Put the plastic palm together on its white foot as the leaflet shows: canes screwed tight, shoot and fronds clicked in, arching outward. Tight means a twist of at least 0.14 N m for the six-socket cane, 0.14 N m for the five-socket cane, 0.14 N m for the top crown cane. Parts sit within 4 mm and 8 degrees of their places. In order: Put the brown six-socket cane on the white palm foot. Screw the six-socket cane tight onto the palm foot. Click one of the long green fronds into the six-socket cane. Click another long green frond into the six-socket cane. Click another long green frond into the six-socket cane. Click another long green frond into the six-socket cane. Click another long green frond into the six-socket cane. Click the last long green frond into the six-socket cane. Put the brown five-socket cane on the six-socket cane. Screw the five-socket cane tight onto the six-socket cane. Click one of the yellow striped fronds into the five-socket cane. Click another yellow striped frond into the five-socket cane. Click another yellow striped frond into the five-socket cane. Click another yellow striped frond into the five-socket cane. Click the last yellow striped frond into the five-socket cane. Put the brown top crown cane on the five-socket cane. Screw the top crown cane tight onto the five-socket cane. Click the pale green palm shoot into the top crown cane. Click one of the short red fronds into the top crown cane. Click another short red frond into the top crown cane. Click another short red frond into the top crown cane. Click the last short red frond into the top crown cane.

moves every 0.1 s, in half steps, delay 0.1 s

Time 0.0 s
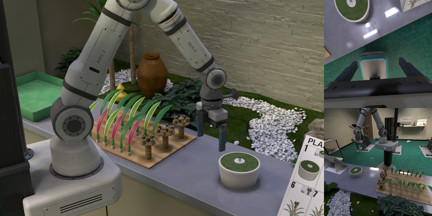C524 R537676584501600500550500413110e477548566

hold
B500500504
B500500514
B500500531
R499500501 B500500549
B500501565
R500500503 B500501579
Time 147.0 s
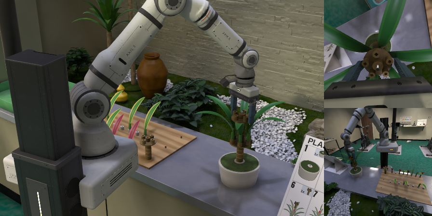C524 R570677632500600500448500585085e502562605

R494448502500494500500
R489424507500482500500
R468420519500468500460
R439430537500456500460
R412454550500446500460
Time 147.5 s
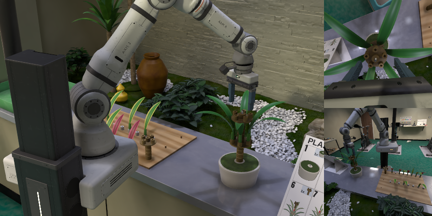C524 R567663634500600500438500578084e494555603

R394476561500434500464
R387496565501426502500
R385508568501422502500
R389516567501420502500
R388520563501416502500
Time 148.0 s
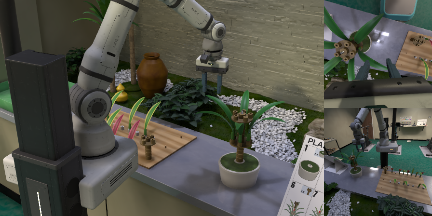C524 R540658650500600500404500529039e477546606

R390526562501414502500
R393528564501412502500
R395532563501412502500
R396534561502410501500
R396538561502410501500
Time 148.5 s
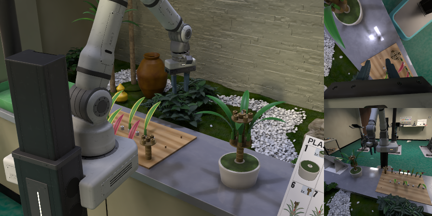C524 R512664666500600499412500452039e467545613

R396538561501410502500
R396540561501412502500
R397542563501412502500
R397544563501412502500
R395548563501414502500
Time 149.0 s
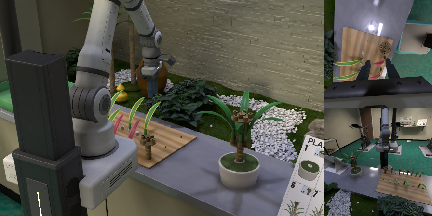C524 R484674682500600500474500403039e459548624

R394550561501418502500
R394552561501420502500
R397554563502424501500
R399556562502432501500
R407552556501442502500
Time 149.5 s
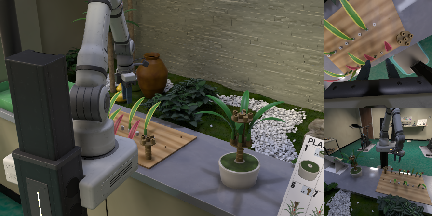C524 R457687698500600500547499412039e448556641

R424548547501454502500
R445540533501468502500
R464532522501480502500
R480520511502488499500
R493510504
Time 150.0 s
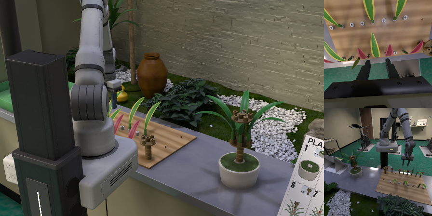C524 R439698709500600499576500435039e439566652

hold
hold
hold
hold
R500510500
R500526500
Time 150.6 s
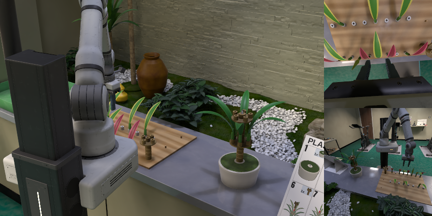C524 R438700709500600500577500437039e438567653

R498546501
R498558501
R500558500
R500552500
R499542498
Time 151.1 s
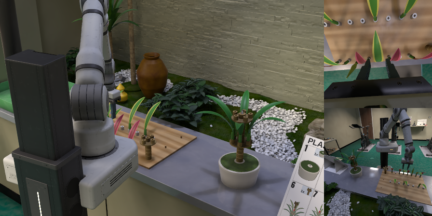C524 R438711710500600500577500437039e438574659

R499534498
R500522500
R500514500
R500506500501500502500
hold
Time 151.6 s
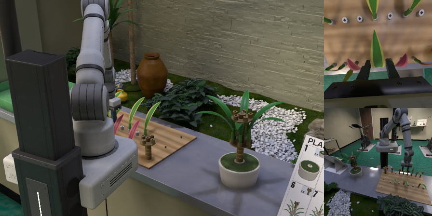C524 R438719710500600500577500437039e438580664

hold
R500500500500500500461
hold
hold
hold
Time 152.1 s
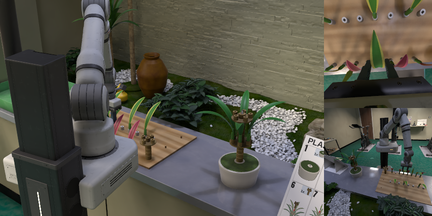C524 R438720710500600500577500437031e438580664

hold
hold
hold
hold
R500480500
R500458500
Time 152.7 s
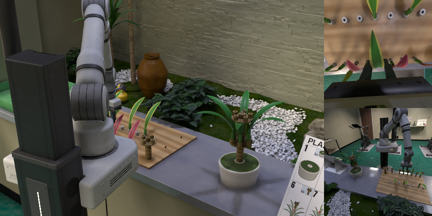C524 R438720710500600500577500437029e438580664

R503424497500508500500
R512402491499516498500
R528384482499524498500
R546380471499532498500
R563388458500538500500
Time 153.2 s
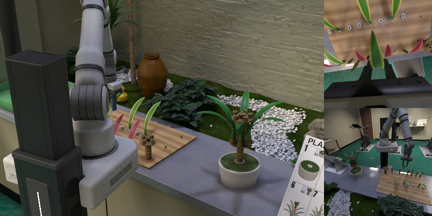C524 R442696707500600501568500427029e440566652

R577400448499542498500
R588414441499544498500
R596422439499546498500
R601432436499548498500
R604440433499550496500
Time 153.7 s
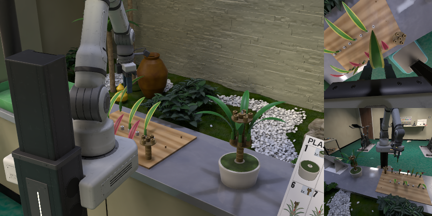C524 R464672693501600501535501406029e449549630

R606446431499550496500
R607450428499552496500
R609456428499554496500
R611462427499554496500
R613466427499554496500
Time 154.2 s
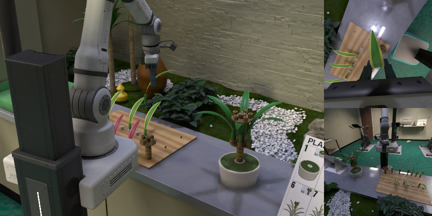C524 R491658674504600500488501401029e455542611

R615468426497554497500
R615470426497552497500
R615474426497552495500
R614476424497552495500
R614480424497552497500
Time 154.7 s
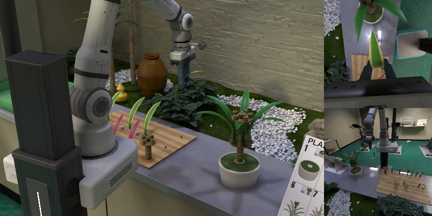C524 R521650655505600497444500417029e461541603

R617482426497550497500
R617486426497548497500
R616488424497544497500
R616492424498542499500
R615496426498540499500
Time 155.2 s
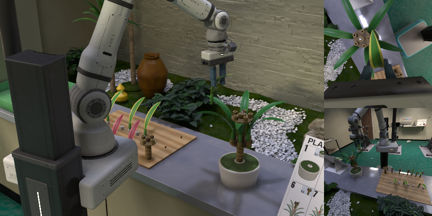C524 R550646635505600493414500449029e474544600

R610500430497536497500
R593504438497528497500
R576508451499520498500
R551512468499512498500
R532512479499508498500
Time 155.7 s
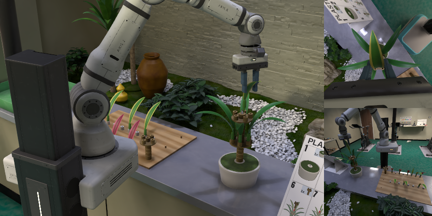C524 R574646619503600491404501473029e490551598

R514508490
R505504497
hold
hold
hold
R496500501
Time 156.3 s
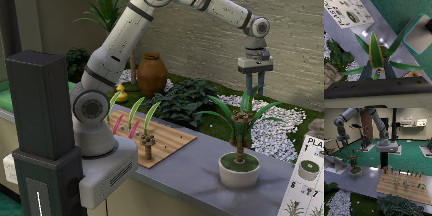C524 R577648617504599491403501475029e494553597

R490502501
R488504501
R490504501498502501500
R490506503
R492506502
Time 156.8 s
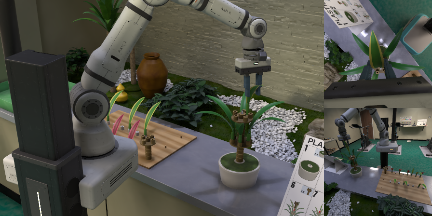C524 R575649617504599490403501476029e492552597

R494506502
R498508501
R500510500
R500512500
R500512500
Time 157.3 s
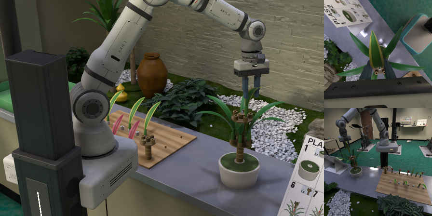C524 R574651618503599490403501476029e492552598

R500512500
R500510500
R500510500
R500512500
R500512500
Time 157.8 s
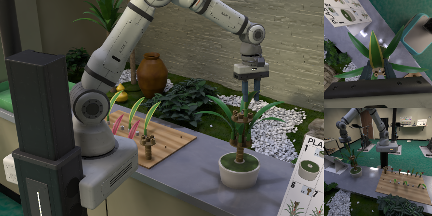C524 R574654617503599490403501476029e494553598

R498514501
R501518502
R501524502
R499528502501500502500
R503500503500500500500
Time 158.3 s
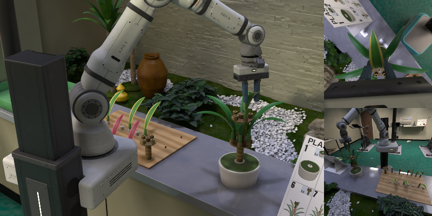C524 R574654617504599490403501476029e494553598

R501500504
hold
hold
hold
hold
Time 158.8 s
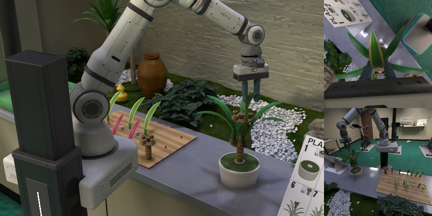C524 R574654617504599489403501476029e493553598

R501496502501500502500
R501492502
hold
hold
R501496502
R501498502
hold
R501500502
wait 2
R500500500500500500500
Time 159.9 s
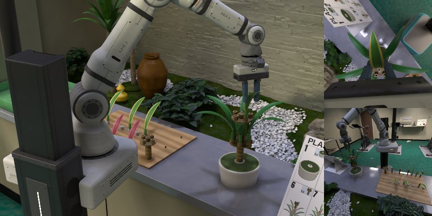C524 R574654617504599490403501476029e494553598

hold
hold
hold
R500500500500500500517
hold
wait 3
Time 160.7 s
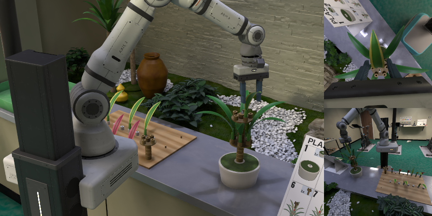C524 R574654617504599490403501476046e494553598

hold
R501492502
R501474502
R497454503501498502500
R491436504501496502500
R479434516500492500500
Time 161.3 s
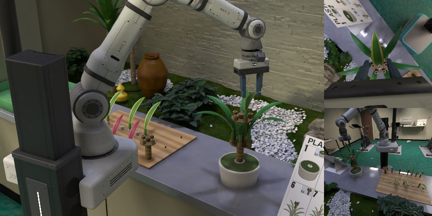C524 R574648618503599490403501475046e492552597

R453448535500486500500
R425472553501478502493
R404492567502472501500
R391506574502468501500
R388514577502464501500
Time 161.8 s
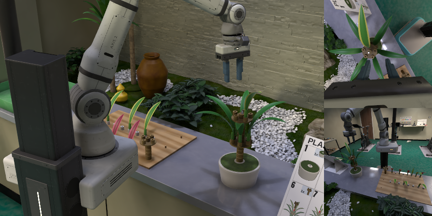C524 R557639630505600492409501458039e478545598

R388522577501462502500
R390528577501460502500
R390530577503458503500
R390532577503456503500
R392534576503454503500
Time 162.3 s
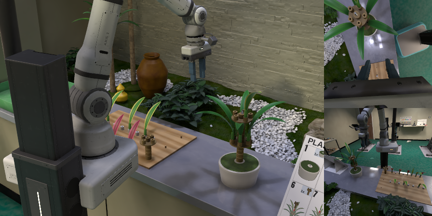C524 R527645650506600495430501428039e464541600

R392538578503452503500
R392540576501452504500
R390540577501452504500
R392540576503452503500
R392542576501452504500
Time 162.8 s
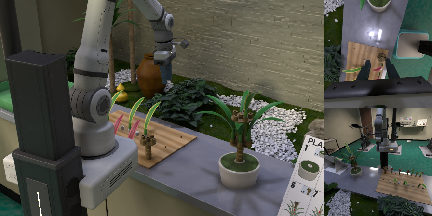C524 R499655671506600498467500406039e457541607

R392544576501452504500
R392546578502452506500
R393546574502452506500
R393546574501452504500
R394546576501452504500
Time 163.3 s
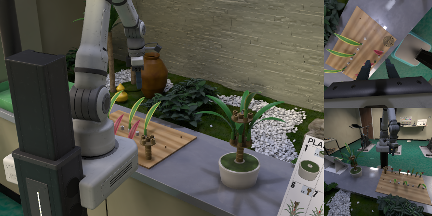C524 R471667690504600500510500400039e452545621

R392548576501454504500
R394550576501456504500
R394552576501456502500
R394552576499458502500
R393554574499460502500
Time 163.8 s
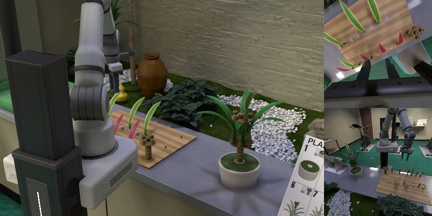C524 R443679709502600501549500413039e442555640

R397554573501464504500
R401554570501468504500
R410552565501472502500
R424548555501476502500
R441540543501482502500
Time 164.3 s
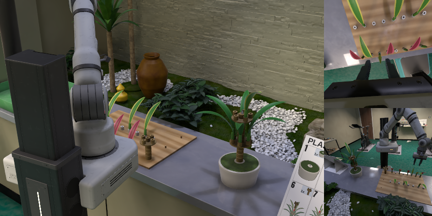C524 R417693727500600500572499431039e429572656

R462530527501490502500
R479522514500494500500
R491512506
hold
hold
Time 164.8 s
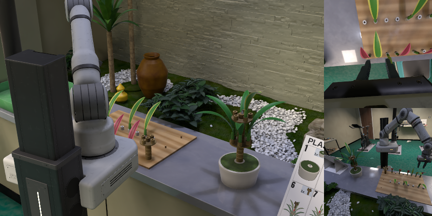C524 R410699732500600499578499437039e423581662

hold
R502512499
R502526499
R499546498
R499558498
R499560498
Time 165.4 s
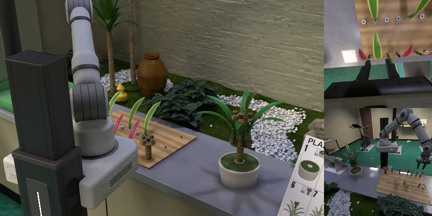C524 R410704732500600500577500437039e423584664

R500554500502500501500
R500544500
R500534500
R501522502
R500514500
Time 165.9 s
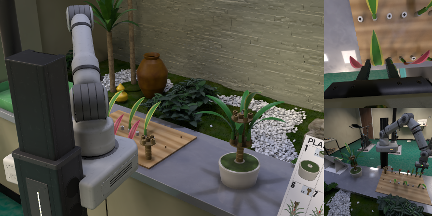C524 R410717732500600500577500437039e422592669

hold
R499502498
R500500500500500500461
hold
hold
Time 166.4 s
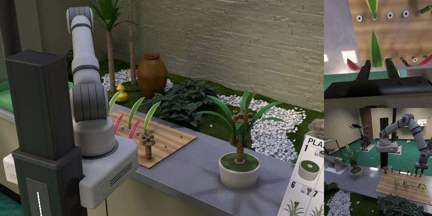C524 R410719732499600500577501437039e422593669

hold
hold
hold
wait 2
R500480500
R500456500
